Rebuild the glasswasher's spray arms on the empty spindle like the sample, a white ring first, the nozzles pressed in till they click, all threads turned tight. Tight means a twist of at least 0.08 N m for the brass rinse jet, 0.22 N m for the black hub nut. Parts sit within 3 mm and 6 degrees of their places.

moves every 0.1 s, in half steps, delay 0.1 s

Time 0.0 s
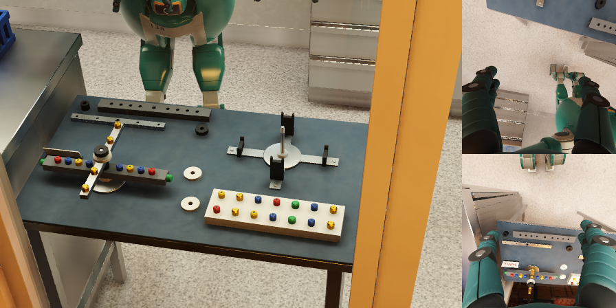C541 R430758705500600500600500496126t500425646i512574647m488574647e356712714 L526743688500600500400500505126t500575645i512426647m488426647e569720739

hold
B500501500
B501503499
B503506497
B504509495
B506511494
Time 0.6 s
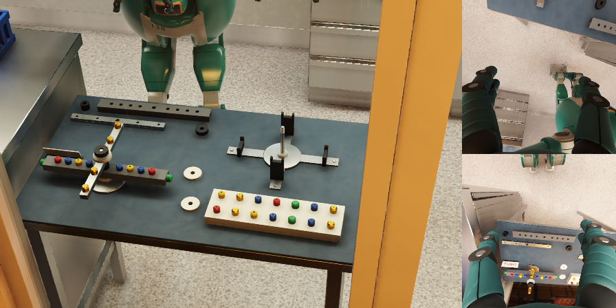C541 R431758705500600500600500495126t500425646i512574647m488574647e358712713 L527743687500600500400500506126t500575645i512426647m488426647e570720737

B507514493
B508517492
B509520491
B510522490
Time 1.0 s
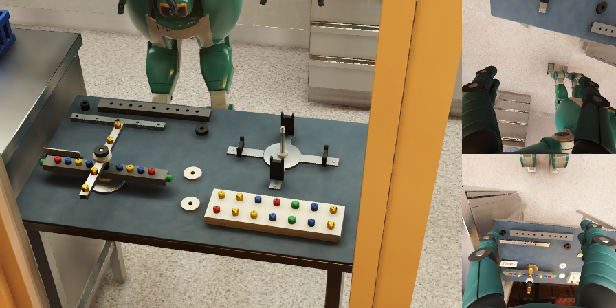C541 R435758702500600500600500493126t500425646i512574647m488574647e363712711 L530743681500600500400500508126t500575645i512426647m488426647e576720730

B512525488
B513527487
B514529486
B514530485
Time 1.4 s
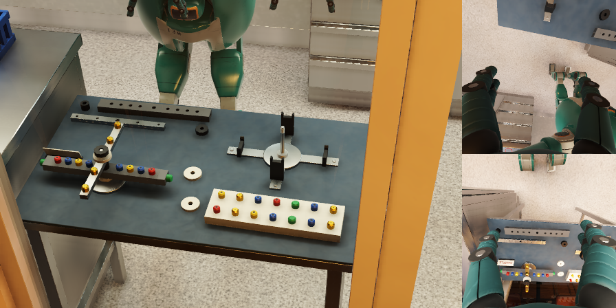C541 R443758696500600500599500489126t500425646i512574647m488574647e371712709 L537743672500600500401500511126t500575645i512426647m488426647e584720719

B515532484
B516534484
B517536483
B518537482
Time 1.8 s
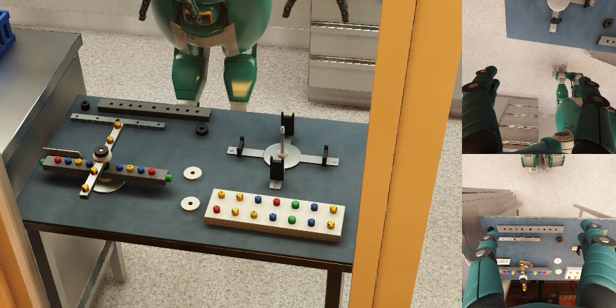C541 R451758689500600500599500484126t500425646i512574647m488574647e381712705 L544743661500600500401500516126t500575645i512426647m488426647e594720705

B519538481
B519539481
B519539481
B519539481
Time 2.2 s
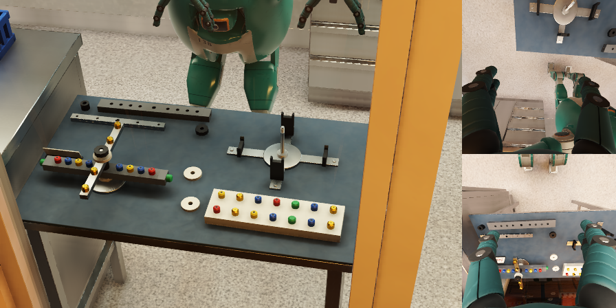C541 R461758680500600500598500479126t500425646i512574647m488574647e391712699 L553743646500600500402500522126t500575645i512426647m488426647e605720687

B519540481
B519540481
B519540480
B519540480
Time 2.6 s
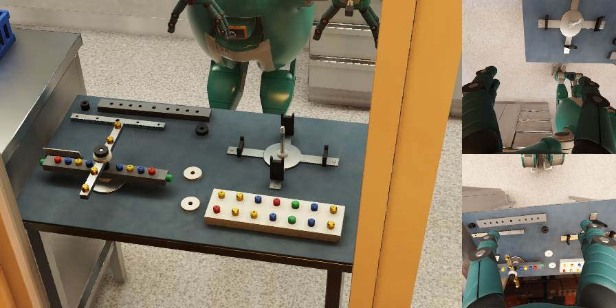C541 R471758670500600500596500473126t500425646i512574647m488574647e402712693 L560743631500600500404500527126t500575645i512426647m488426647e615720669

B519539481
B519538482
B518537482
B517536483
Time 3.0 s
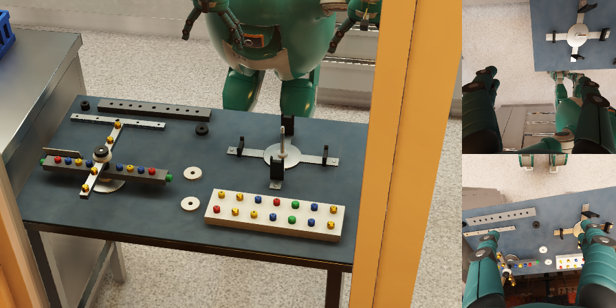C541 R480758659500600500595500468126t500425646i512574647m488574647e413712687 L567743616500600500405500533126t500575645i512426647m488426647e623720651

B516534484
B516533484
B515531485
B514529486
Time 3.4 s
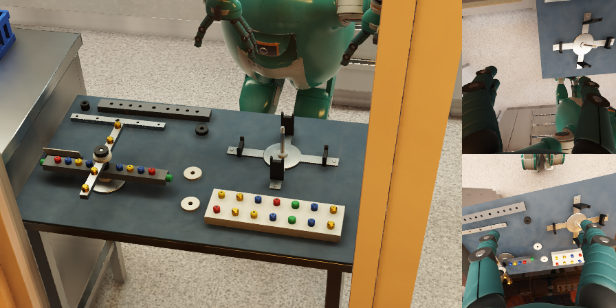C541 R487758650500600500593500463126t500425646i512574647m488574647e421712681 L572743602500600500407500537126t500575645i512426647m488426647e630720635

B513527487
B511525488
B510522489
B509520490
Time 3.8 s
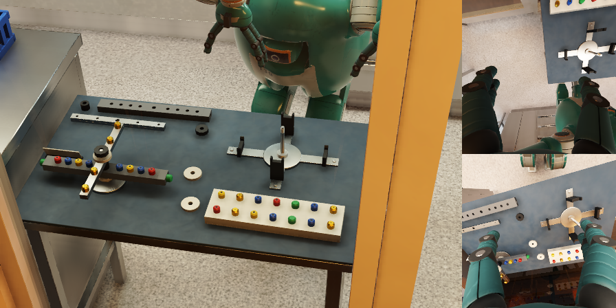C541 R493758642500600500592500460126t500425646i512574647m488574647e428712676 L576743591500600500409500541126t500575645i512426647m488426647e634720622

B508517492
B507515493
B506512494
B505509495
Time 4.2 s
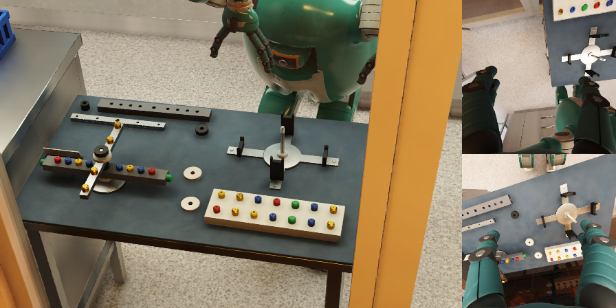C541 R496758637500600500591500458126t500425646i512574647m488574647e431712673 L577743584500600500410500543126t500575645i512426647m488426647e637720615

B503506497
hold
hold
hold
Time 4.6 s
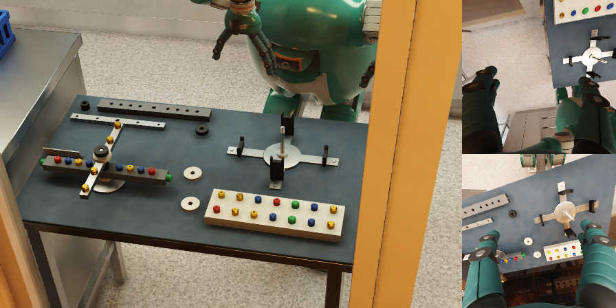C541 R497758636500600500590500457126t500425646i512574647m488574647e432712672 L578743582500600500410500544126t500575645i512426647m488426647e637720613

hold
hold
hold
hold
hold
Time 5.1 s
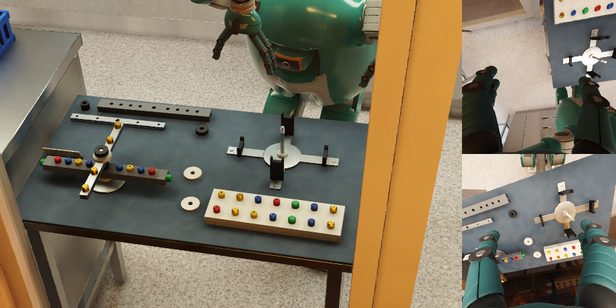C541 R497758636500600500590500457126t500425646i512574647m488574647e432712672 L578743582500600500410500544126t500575645i512426647m488426647e637720613

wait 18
R485498486t500508500i500492500m500492500 L508496487t500492500i500509500m500509500
R466494470t500512500i500488500m500488500 L517496475t500488500i500512500m500512500e501494504
R447494451t500511500i500489500m500489500 L516510473t500489500i500511500m500511500e505502502
R434498439500502500500t500509499i500490499m500490499 L513530476t500491500i500511500m500511500e508514499
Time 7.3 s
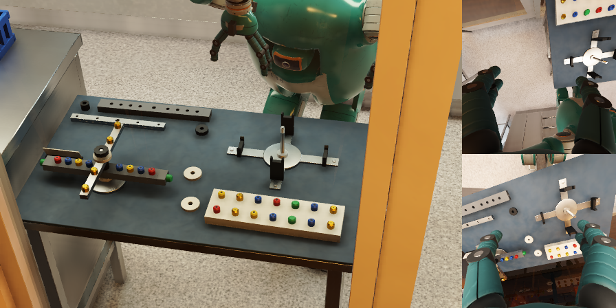C541 R492757631500600500590500457112t500434646i512564647m488564647e430713672 L580743579500600500410500544113t500566646i512436647m488436647e638720613

R427500432t500507500i500489500m500489500 L510560481t500493500i500511500m500511500
R425504431t500506500i500489500m500489500 L508582487t500494500i500511500m500511500
R431520435t500506500i500488500m500488500 L506592492t500494500i500511500m500511500
R434540440498502501500t500507500i500489497m500489497e492526490 L504594494t500494500i500511500m500511500
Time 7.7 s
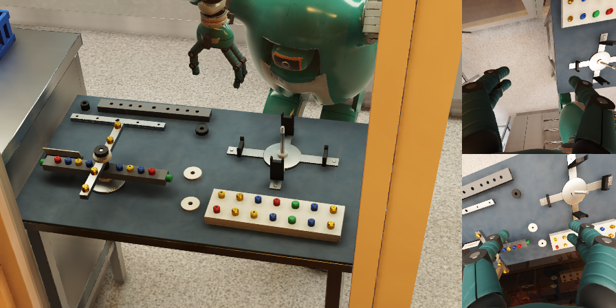C541 R477758617500600501590500456091t500443646i512552647m488552647e428719671 L582757575500600500410500544092t500557646i512448647m488448647e642726614

R446560449t500507500i500489493m500489493e490530491 L501594497t500493500i500511500m500511500
R454576459t500508499i500487486m500487486e488538489 L502592499t500492500i500511500m500511500
R468590469501502502500t500508498i500490487m500490487e487542492 L500576500t500491500i500512500m500512500
R475596477t500509494i500496493m500496493e487544492 L500558500t500491500i500512500m500512500
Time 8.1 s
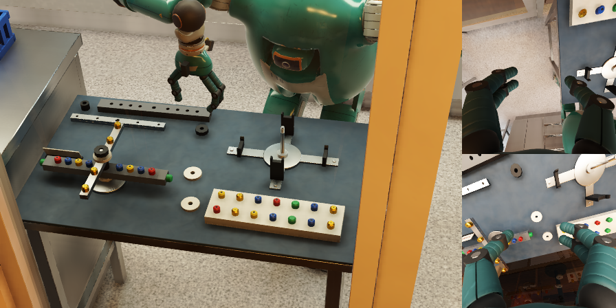C541 R466772607500600501589500455066t500452645i512535637m488535637e426726669 L582777575500600500410500544071t500549646i512461647m488461647e645730616

R484600484t500509490i500498496m500498496e487542494 L500532500t500491500i500512500m500512500
R488600489t500511487 L500510500t500491500i500513500m500513500
R493600492498502501500t500504494 Lt500489500i500512500m500512500
R494594494t500502496 Lt500488500i500506500m500506500
